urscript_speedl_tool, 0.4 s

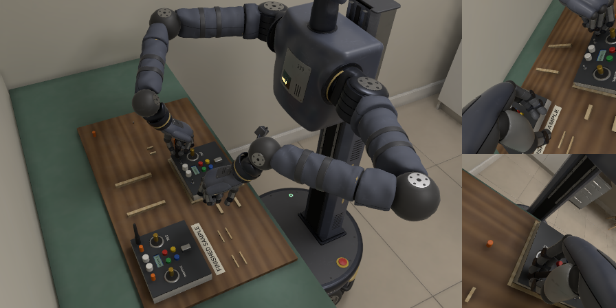R -156 948 997, -15 99 -5, 93 16 34, 5, tips 15 37 124, 24 56 126, 6 56 125, -10 40 61, -21 40 55. L -21 881 747, 0 100 -1, 98 0 -18, 23, tips 15 -28 125, 23 -66 126, 7 -66 125, -10 -40 66, -22 -39 60. Base. Camera 1018, 1 69 72, 100 -1 0

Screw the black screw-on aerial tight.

speedl(in_tool([0.001, -0.001, 0.000, -0.02, 0.33, 2.04]), a=5) # right
rq_move(255) # right
set_thumb([0.000, 0.002, 0.000]) # right
set_index([0.000, 0.000, 0.000]) # right
set_middle([0.000, 0.000, 0.000]) # right
set_ring([0.000, 0.000, -0.006]) # right
set_little([-0.002, 0.001, -0.007]) # right
speedl(in_tool([0.000, 0.000, 0.000, 0.00, 0.00, 0.00]), a=5) # left
rq_move(195) # left
set_thumb([0.000, 0.000, 0.000]) # left
set_index([0.000, 0.000, 0.000]) # left
set_middle([0.000, 0.000, 0.000]) # left
set_ring([0.000, 0.000, 0.000]) # left
set_little([0.000, 0.000, 0.000]) # left
set_base([0.000, 0.000, 0.000])
